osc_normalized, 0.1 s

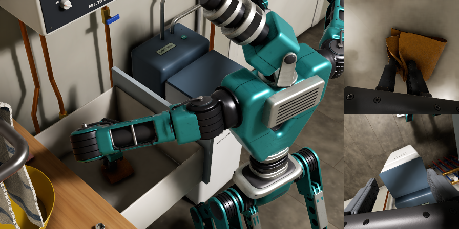R 380 -195 1018, 0 0 -100, 0 100 0, 94. L 394 356 664, 14 0 -99, -99 -1 -14, 24. Camera -669 788 2041, 59 -38 -71, -54 -84 0

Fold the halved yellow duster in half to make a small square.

[0.000, 0.000, 0.000, 0.000, 0.000, 0.000, -1.00, -0.008, -0.001, 0.001, 0.004, -0.002, 0.000, 0.55]
